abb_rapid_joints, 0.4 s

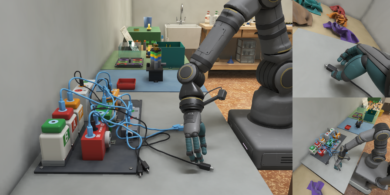R joints -15 14 5 128 66 40 -89, 336 236 39, -30 15 -94, 47 88 -1, 29, tips 12 19 104, 18 60 105, 3 60 105. Torso joints 521. Base. Camera 476 863 415, 0 -94 -33, -100 0 0
MoveAbsJ [-15.4,14.1,4.9,128.5,66.3,39.7,-89.5], vmax, fine, tool0;
g_MoveTo 28.7;
Set_thumb [12.5,18.8,104.4];
Set_index [17.5,60.1,105.2];
Set_middle [3.2,60.1,104.9];
Set_torso [521.2];
Set_base [0.0,0.0,0.0];

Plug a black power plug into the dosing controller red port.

MoveAbsJ [-15.7,18.1,4.6,128.6,70.3,37.6,-96.5], vmax, fine, tool0;
Set_thumb [12.6,18.8,104.4];
Set_middle [3.2,60.2,104.9];
